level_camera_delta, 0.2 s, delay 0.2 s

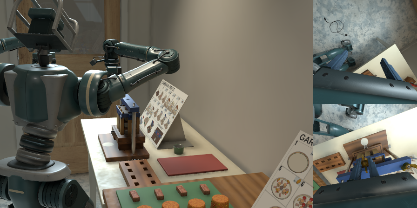R -197 371 1616, 0 100 0, -18 0 98, 20. L -578 351 1857, 0 100 0, 61 0 80, 98. Base. Camera 658, 1 26 97, 100 -3 0

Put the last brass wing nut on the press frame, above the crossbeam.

R500500501500500500491 L500501501 B518516440
